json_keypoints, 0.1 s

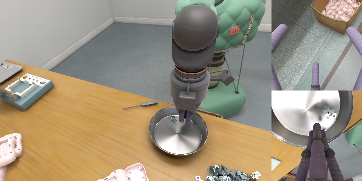R 630 -600 795, 3 -2 -100, -90 -44 -2, 7. L 600 49 855, 6 -79 -62, -98 -17 13, 102. Camera 868 -761 1171, -72 12 -68, 29 95 -14
{"right": {"points": [626.0, -597.4, 914.9, 642.2, -594.2, 795.3, 618.1, -606.1, 794.7]}, "left": {"points": [592.5, 143.4, 929.2, 540.1, 38.6, 862.9, 659.2, 59.7, 847.6]}}

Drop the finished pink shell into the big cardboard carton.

{"right": {"points": [626.6, -599.1, 914.6, 645.2, -598.8, 795.2, 617.6, -606.0, 794.3]}, "left": {"points": [592.4, 143.7, 929.2, 540.0, 38.8, 862.9, 659.2, 59.9, 847.7]}}
